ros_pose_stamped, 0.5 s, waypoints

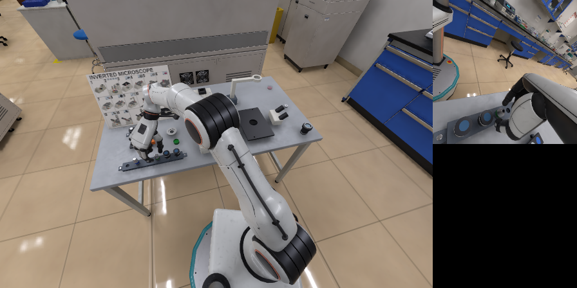R 409 498 777, -1 -1 -100, -90 43 0, 22, tips 21 36 176, 22 96 178, 9 62 106, -14 57 94, -30 55 84. Base. Camera 15 165 1434, 59 5 -80, 9 -100 0
pose: {position: {x: 0.4092, y: 0.4980, z: 0.7767}, orientation: {x: 0.534, y: -0.846, z: 0.002, w: 0.005}}
gripper: {position: 0.0216}
thumb: {thumb_x: 0.0215, thumb_y: 0.0362, thumb_z: 0.1763}
index: {index_x: 0.0217, index_y: 0.0963, index_z: 0.1783}
middle: {middle_x: 0.0090, middle_y: 0.0620, middle_z: 0.1056}
ring: {ring_x: -0.0138, ring_y: 0.0572, ring_z: 0.0935}
little: {little_x: -0.0302, little_y: 0.0554, little_z: 0.0844}
base: {forward: 0.0000, left: 0.0000, turn_left: 0.000}

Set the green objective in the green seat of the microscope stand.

pose: {position: {x: 0.4092, y: 0.4980, z: 0.7687}, orientation: {x: 0.528, y: -0.849, z: 0.003, w: 0.004}}
gripper: {position: 0.0164}
thumb: {thumb_x: 0.0215, thumb_y: 0.0412, thumb_z: 0.1763}
index: {index_x: 0.0217, index_y: 0.0904, index_z: 0.1783}
middle: {middle_x: 0.0087, middle_y: 0.0623, middle_z: 0.1053}
ring: {ring_x: -0.0139, ring_y: 0.0574, ring_z: 0.0928}
little: {little_x: -0.0301, little_y: 0.0555, little_z: 0.0837}
